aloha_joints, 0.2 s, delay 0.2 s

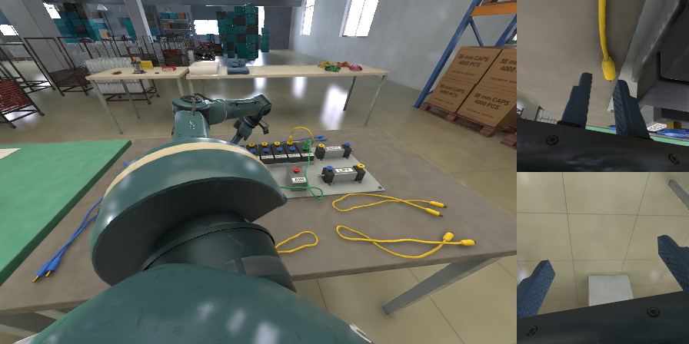R joints 115 93 -72 110 -82 112 -162, 335 -471 266, 34 0 -94, 0 100 0, 110. L joints 75 90 -86 64 66 -104 129, 210 740 37, -55 24 -80, -40 -92 -1, 24. Torso joints 261. Base. Head 68 39. Camera 62 79 420, 29 72 -63, 93 -38 0
[1.310, 1.576, -1.499, 1.119, 1.157, -1.817, 2.251, 0.22, 2.007, 1.624, -1.253, 1.915, -1.427, 1.953, -2.827, 1.00, 0.261, 0.000, 0.000, 0.000, 1.183, 0.682]

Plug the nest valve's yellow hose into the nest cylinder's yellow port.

[1.280, 1.542, -1.519, 1.076, 1.165, -1.787, 2.267, 0.22, 2.007, 1.624, -1.254, 1.915, -1.427, 1.953, -2.827, 1.00, 0.261, 0.000, 0.000, 0.000, 1.180, 0.682]
